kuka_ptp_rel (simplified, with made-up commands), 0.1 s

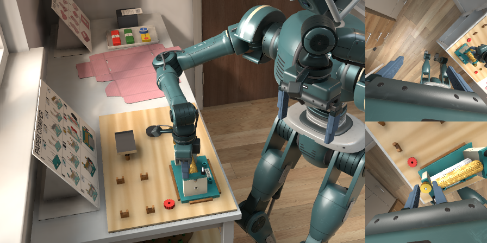R joints 65 39 -75 105 -109 93 108, 435 -152 127, 0 0 -100, -72 -70 0, 32. L joints 138 44 -107 96 -55 104 -129, 405 217 478, 0 0 -100, 0 -100 0, 110. Torso joints 414. Base. Camera 1103 657 1065, -51 -63 -58, -75 66 -4

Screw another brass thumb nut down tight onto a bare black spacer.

R: PTP_REL {A1 0.73, A2 0.06, A3 -0.98, A4 -0.13, A5 0.45, A6 -0.47, A7 -11.46}
